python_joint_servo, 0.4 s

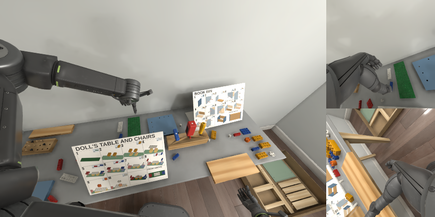R joints 8 61 -91 74 -82 -49 -42, 314 -410 771, 95 32 0, 11 -33 -94, 81, tips 12 -31 89, 17 110 90, 3 111 91, -10 112 88, -26 105 70. L joints 116 38 -132 113 -117 74 -59, 528 217 1094, 1 0 -100, -76 -65 0, 57, tips 13 -4 105, 18 -74 105, 3 -75 105, -11 -75 102, -24 -76 91. Torso joints 862. Base. Camera 132 9 1531, 68 8 -73, 12 -99 0
right.servo_j([0.145, 1.059, -1.590, 1.298, -1.425, -0.849, -0.739])
right.gripper.move(0.081)
right.move_thumb(0.012, -0.031, 0.089)
right.move_index(0.017, 0.110, 0.090)
right.move_middle(0.003, 0.111, 0.091)
right.move_ring(-0.010, 0.112, 0.088)
right.move_little(-0.026, 0.105, 0.070)
left.servo_j([2.022, 0.659, -2.312, 1.974, -2.044, 1.292, -1.033])
left.gripper.move(0.057)
left.move_thumb(0.013, -0.004, 0.105)
left.move_index(0.018, -0.074, 0.105)
left.move_middle(0.003, -0.075, 0.105)
left.move_ring(-0.011, -0.075, 0.102)
left.move_little(-0.024, -0.076, 0.091)
torso.move(0.862)
base.move(0.000, 0.000, 0.000)

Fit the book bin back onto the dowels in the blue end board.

right.servo_j([0.188, 1.039, -1.566, 1.298, -1.394, -0.788, -0.779])
right.move_thumb(0.012, -0.020, 0.099)
right.move_index(0.017, 0.097, 0.099)
right.move_middle(0.003, 0.097, 0.101)
right.move_ring(-0.010, 0.098, 0.098)
right.move_little(-0.024, 0.093, 0.082)
left.servo_j([2.022, 0.659, -2.312, 1.973, -2.044, 1.291, -1.033])
left.move_thumb(0.013, -0.005, 0.105)
left.move_index(0.018, -0.075, 0.105)
left.move_little(-0.023, -0.077, 0.091)
